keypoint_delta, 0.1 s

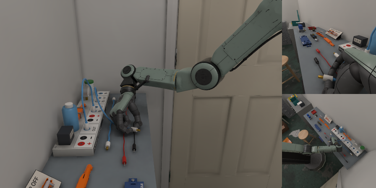R -32 461 756, 38 82 -43, -69 -5 -72, 1, tips 23 40 129, 25 68 129, 8 53 78, -14 51 71. Base. Camera 467, 0 37 93, 100 0 0

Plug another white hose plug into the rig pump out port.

R507476494487506500492507507t502522488i504480488m500501499r500501498 B500500500
